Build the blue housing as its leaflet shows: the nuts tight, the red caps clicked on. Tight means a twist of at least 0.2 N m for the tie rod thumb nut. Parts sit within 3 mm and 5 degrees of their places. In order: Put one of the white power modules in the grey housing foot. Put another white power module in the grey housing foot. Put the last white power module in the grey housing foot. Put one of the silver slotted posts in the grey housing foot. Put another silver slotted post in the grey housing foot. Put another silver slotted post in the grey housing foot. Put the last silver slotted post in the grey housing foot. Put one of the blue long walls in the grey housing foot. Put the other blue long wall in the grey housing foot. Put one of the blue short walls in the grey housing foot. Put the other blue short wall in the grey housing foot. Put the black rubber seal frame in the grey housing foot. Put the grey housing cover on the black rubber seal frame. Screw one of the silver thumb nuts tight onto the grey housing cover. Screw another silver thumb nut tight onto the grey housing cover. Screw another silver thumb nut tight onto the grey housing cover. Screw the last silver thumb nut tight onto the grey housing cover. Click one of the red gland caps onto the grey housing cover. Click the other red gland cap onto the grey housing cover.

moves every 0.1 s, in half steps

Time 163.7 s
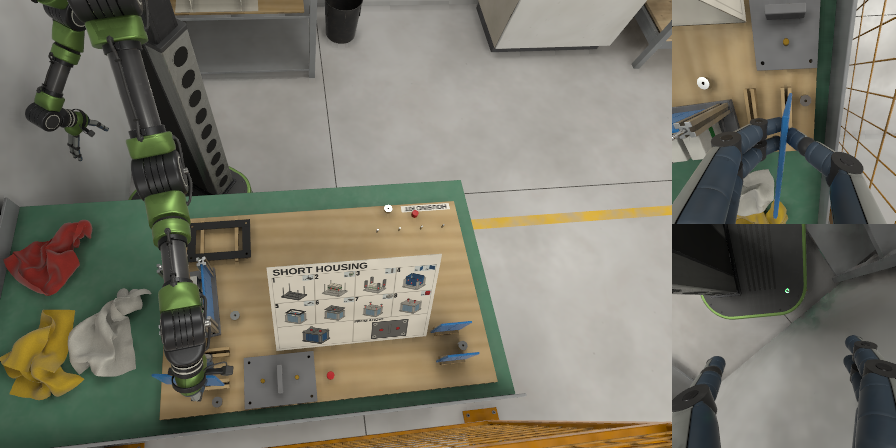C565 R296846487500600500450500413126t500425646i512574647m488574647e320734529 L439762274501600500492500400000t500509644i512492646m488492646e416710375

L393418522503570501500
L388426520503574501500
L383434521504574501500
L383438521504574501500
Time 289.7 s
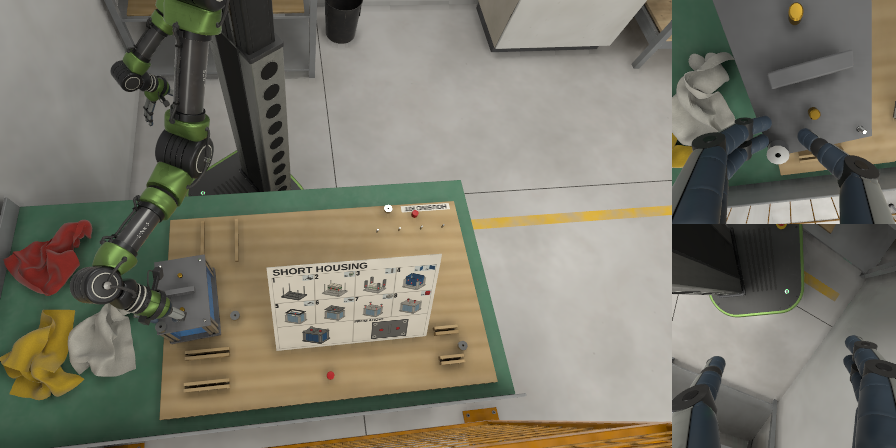C565 R364831515500600500424500436126t500425646i512574647m488574647e401719544 L412766309500600499599500484029t500524646i512478647m488477647e427712392

L469500427
L502498423
L527496442
L537498495
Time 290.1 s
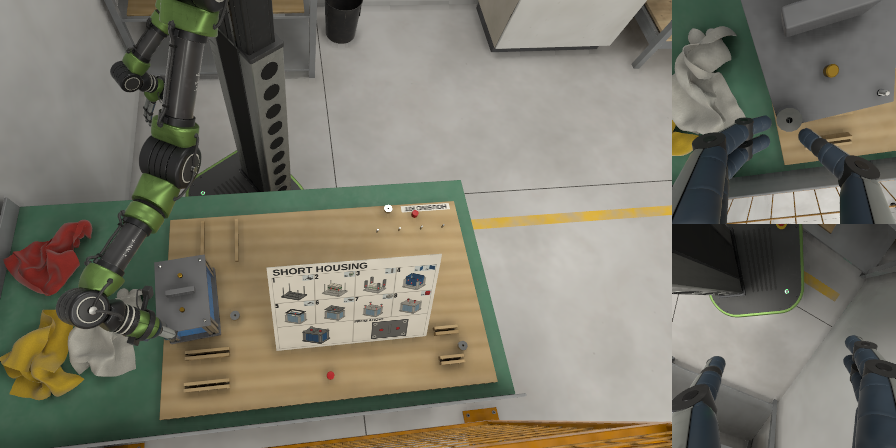C565 R364831514500600500424500436126t500425646i512574647m488574647e401719544 L411766297500600500599500484029t500524646i512478647m488478647e424704381

L528496544
L520496579
L515498585
L491498556i500505498
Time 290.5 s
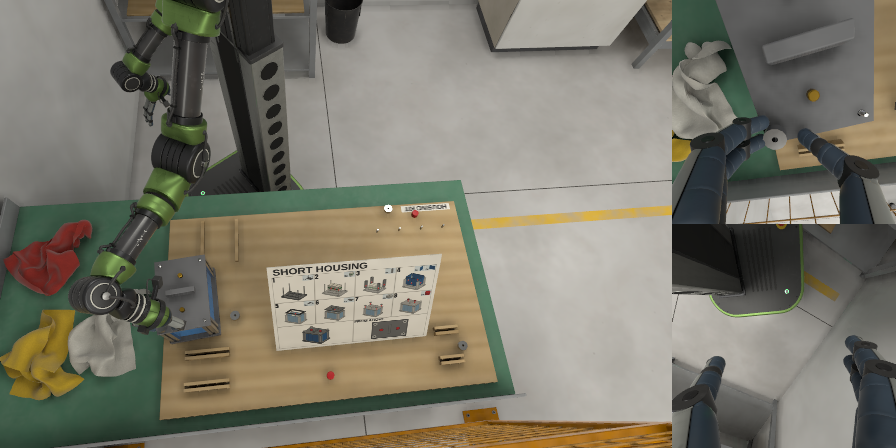C565 R364831514500600500423500436126t500425646i512574647m488574647e402719544 L414766306499600499599501484032t500524646i512476647m488472648e427711390

L468500521i500501499
L462498482
L478500461
L502500465
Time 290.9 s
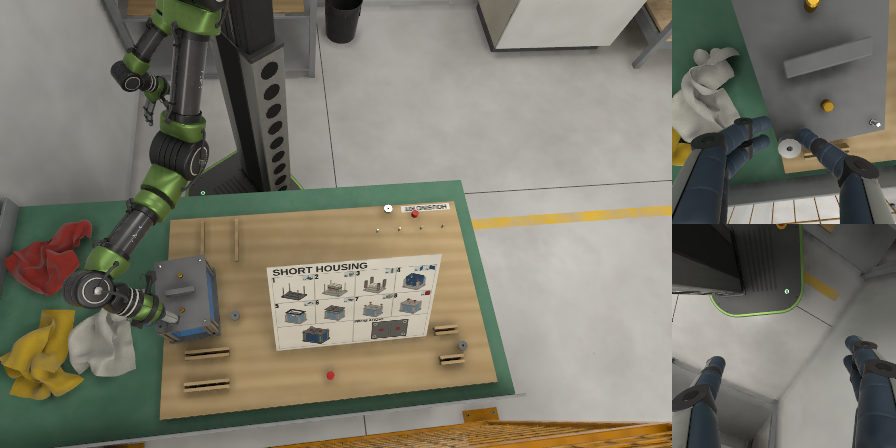C565 R364831514500600500424500436126t500425646i512574647m488574647e401719544 L410766306500600500599500484030t500524646i512478646m488477647e425710389

L516498479
L516496495
hold
hold
